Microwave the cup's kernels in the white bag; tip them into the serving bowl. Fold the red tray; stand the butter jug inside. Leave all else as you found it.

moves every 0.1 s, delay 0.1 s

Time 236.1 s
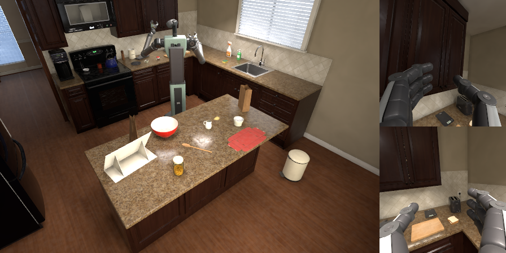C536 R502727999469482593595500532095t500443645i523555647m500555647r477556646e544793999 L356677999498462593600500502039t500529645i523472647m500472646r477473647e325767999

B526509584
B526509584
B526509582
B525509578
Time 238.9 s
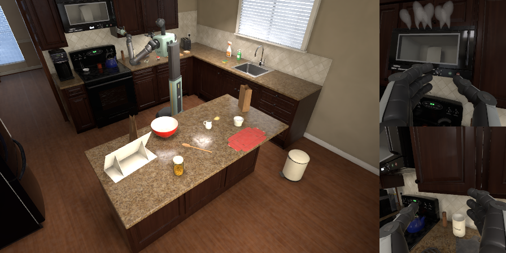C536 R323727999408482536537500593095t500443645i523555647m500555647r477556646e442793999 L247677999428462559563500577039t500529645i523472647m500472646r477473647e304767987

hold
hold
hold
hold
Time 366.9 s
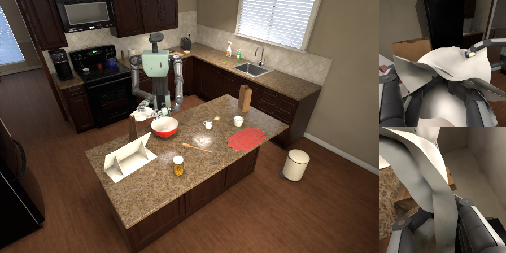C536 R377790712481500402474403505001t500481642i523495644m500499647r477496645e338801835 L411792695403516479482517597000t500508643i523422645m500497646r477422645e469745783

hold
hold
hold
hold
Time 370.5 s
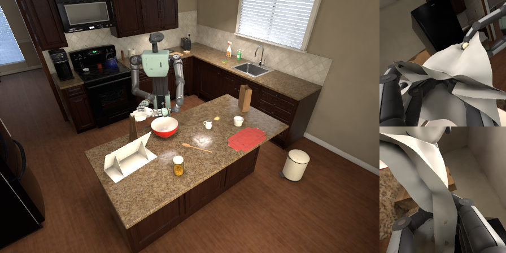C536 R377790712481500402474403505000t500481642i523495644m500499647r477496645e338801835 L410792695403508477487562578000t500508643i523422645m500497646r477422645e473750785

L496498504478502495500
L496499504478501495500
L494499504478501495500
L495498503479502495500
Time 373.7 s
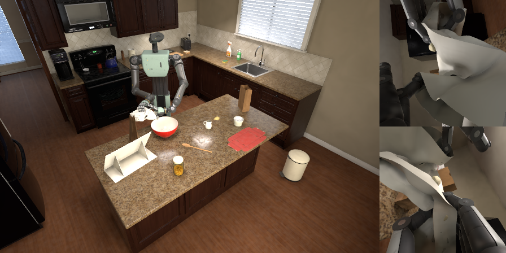C536 R378790712481500402474403505000t500481642i523494644m500499647r477496644e338801835 L401792697403509476512598485042t500535644i523404635m500475644r477403634e482756789

Li500506504m500502501r500507505
Lt500495500i500505503m500500501r500504503
Lt500497501i500502501r500500499
L500499501t500499501m500500501r500495497
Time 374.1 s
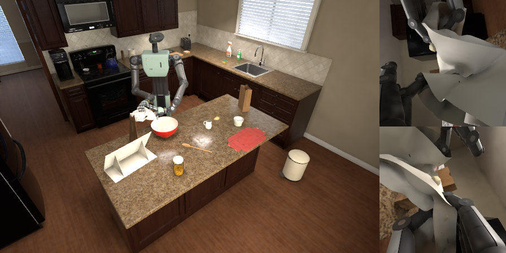C536 R377790712481500402474403505000t500481642i523493644m500499647r477496644e338801835 L401792697403509476512598485031t500526643i523411640m500477645r477411640e482756789

Li500498498m500500501r500494495
Li500495497r500493495
Li500494496
Li500494496r500498498
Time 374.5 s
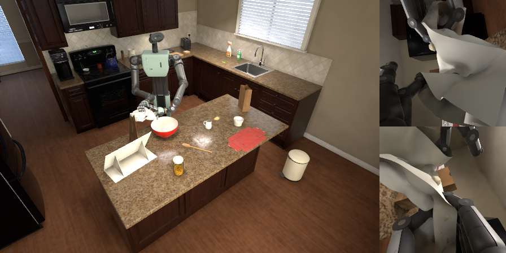C536 R377790712481500402474403505000t500481642i523493644m500499647r477496644e338801835 L401792696403509476512598485033t500526644i523410639m500475646r477406636e481756789

Li500495496r500497497
Li500496497m500501500
Li500496497r500498498
Lr500499499
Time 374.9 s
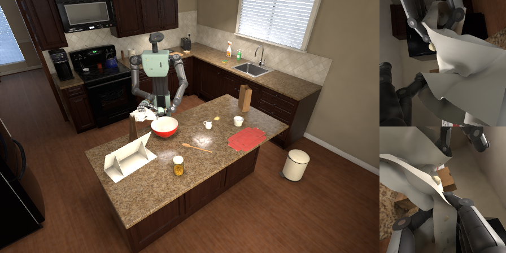C536 R378790712481500402474403505000t500481642i523493644m500499647r477496644e338801835 L401792696403509476512598485032t500525644i523404634m500475647r477402633e481756789

Lr500499499
Li500499499
Lr500499499
Li500499499
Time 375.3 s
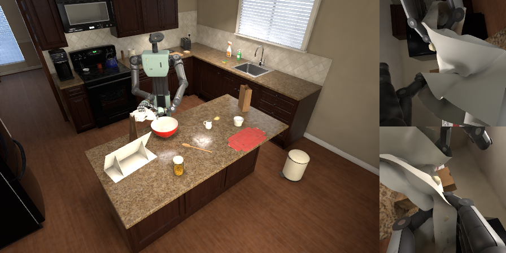C536 R378790712481500402474403505000t500482642i523493644m500499647r477496644e338801835 L401792696403509476512598485033t500525644i523401632m500475647r477401632e481756789

hold
Lr500499500
hold
hold
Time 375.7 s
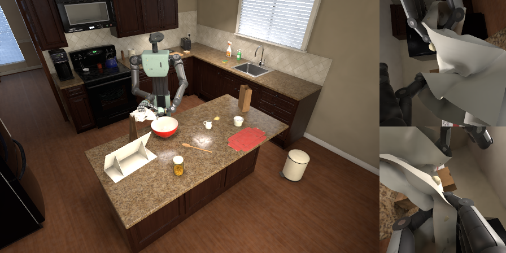C536 R378790712481500402474403505000t500482642i523493644m500499647r477496644e338801835 L401792696403509476512598485033t500525644i523400631m500475647r477400631e481756789

hold
Lr500499499
Lr500499499
hold
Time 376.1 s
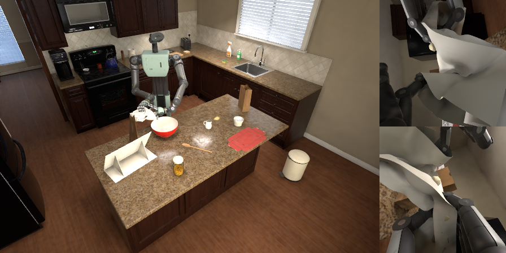C536 R378790712481500402474403505000t500482642i523494644m500499647r477496644e338801835 L401792696403509476512598485033t500525644i523400631m500475647r477399631e481756789

hold
hold
hold
hold
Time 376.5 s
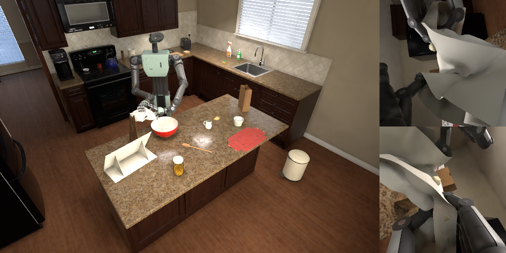C536 R378790712481500402474403505000t500482642i523494644m500500647r477496644e338801835 L401792696403509476512598485033t500525644i523400631m500475647r477400632e481756789

hold
hold
hold
hold
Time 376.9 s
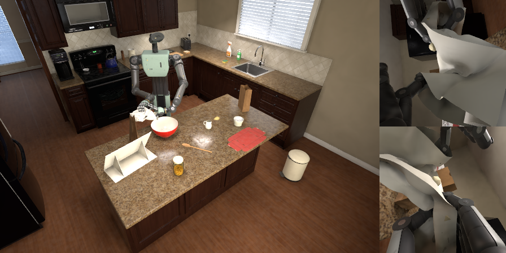C536 R378790712481500402474403505000t500482642i523494644m500500647r477496644e338801835 L401792696403509476512598485033t500525644i523400631m500475647r477400632e481756789

hold
hold
hold
hold
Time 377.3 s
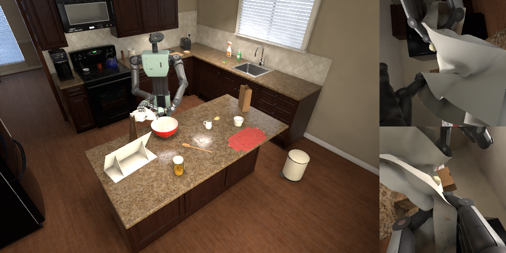C536 R378790712481500402474403505000t500482642i523494644m500500647r477496644e338801835 L401792696403509476512598485033t500525644i523400631m500475647r477400632e481756789

hold
hold
hold
hold
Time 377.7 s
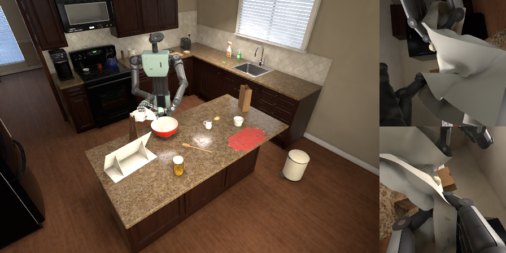C536 R378790712481500402474403505000t500482642i523494644m500500647r477496644e338801835 L401792696403509476512598485033t500525644i523400631m500475647r477400632e481756789

hold
hold
hold
hold
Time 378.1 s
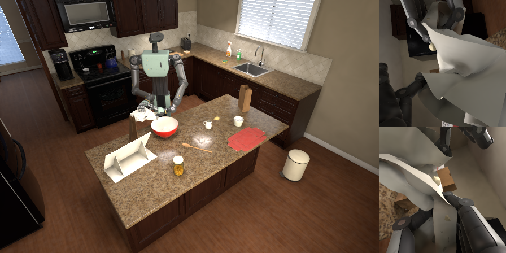C536 R378790712481500402474403505000t500482642i523494644m500500647r477496644e338801835 L401792696403509476512598485032t500525644i523400631m500475647r477400632e481756789

hold
hold
hold
hold
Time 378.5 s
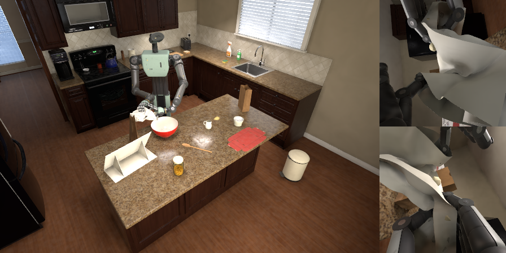C536 R378790712481500402474403505000t500482642i523494644m500500647r477496644e338801835 L401792696403509476512598485032t500525644i523400631m500475647r477400632e481756789

hold
L506498502
L513498501501501500500
L516499500
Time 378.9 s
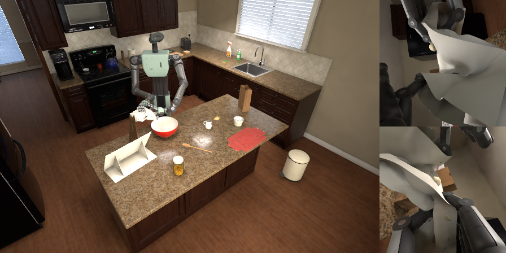C536 R377790712481500402474403505000t500482642i523494644m500500647r477496644e338801835 L402792696403509476512598485033t500525644i523400631m500475647r477400632e482756789

L516498500
L517498500
L515498500
L509499501t500504501i500497498m500496500r500497497
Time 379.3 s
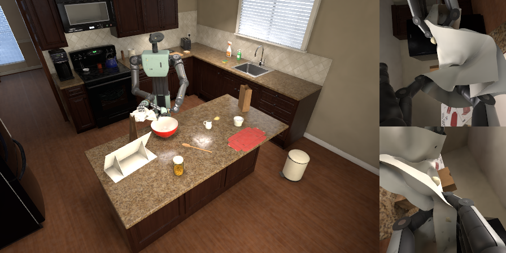C536 R378790712481500402474403505000t500482642i523494644m500500647r477496644e338801835 L409792695403509477512598486032t500525644i523400631m500475647r477400632e483753789

Lt500508501m500492500
Lt500511501m500487500r500496497
Lt500512500m500484499
Lt500512499m500486499r500498498
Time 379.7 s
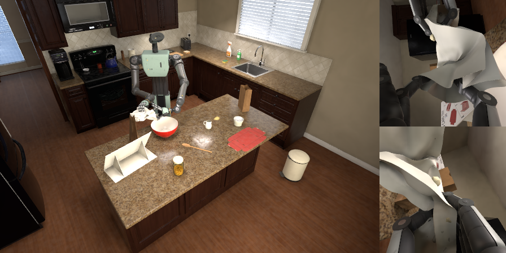C536 R378790712482500402474403505000t500482642i523494644m500500647r477496644e338801835 L412792695403509477512598486045t500531645i523398630m500468647r477400631e483753788

Lt500511500i500498498m500491500
Lt500508500m500497501
hold
Lm500501500
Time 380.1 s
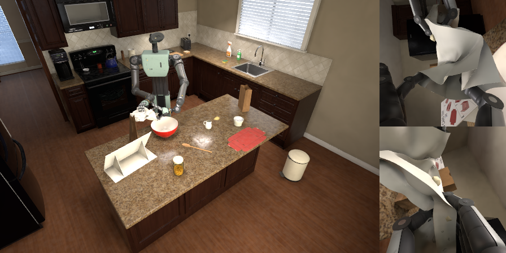C536 R378790712481500402474403505000t500482642i523494644m500500647r477496644e338801835 L412792695403509477512598486071t500543645i523399631m500455647r477398629e483753788

hold
hold
hold
hold
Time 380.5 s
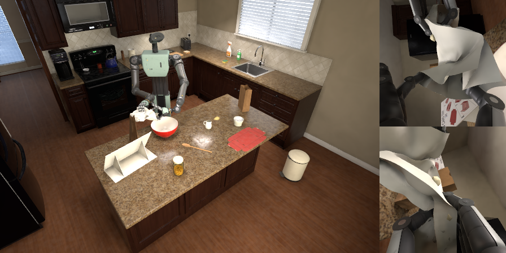C536 R378790712481500402474403505000t500483642i523494644m500500647r477496644e338801835 L412792695403509477512598486072t500545645i523399631m500456647r477398629e483753788

hold
hold
hold
hold
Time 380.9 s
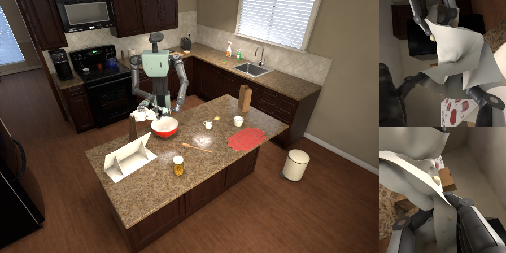C536 R378790712481500402474403505000t500483642i523494644m500500647r477496644e338801835 L412792695403509477512598486072t500545645i523399631m500456647r477398629e483753788

hold
hold
hold
hold
